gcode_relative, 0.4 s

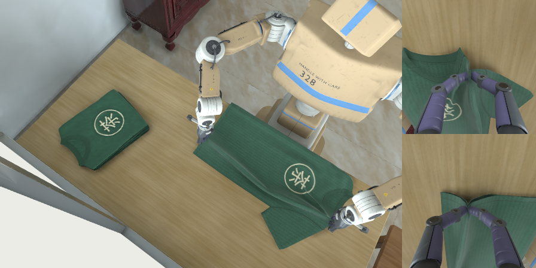R 454 -312 850, -3 0 -100, -100 1 3, 0, tips 0 -11 144, 0 6 144. L 468 316 848, -3 0 -100, 100 -1 -3, 1, tips 0 10 144, 0 -7 144. Base. Camera 906 -40 2117, -33 -22 -92, -56 83 1

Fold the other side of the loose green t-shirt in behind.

T1 G91 G1 X-18.6 Y-0.2 Z32.1 A-0.2 B2.7 C0.1 S0.0
T2 G91 G1 X-23.7 Y0.6 Z30.5 A0.3 B2.5 C0.0 S0.4
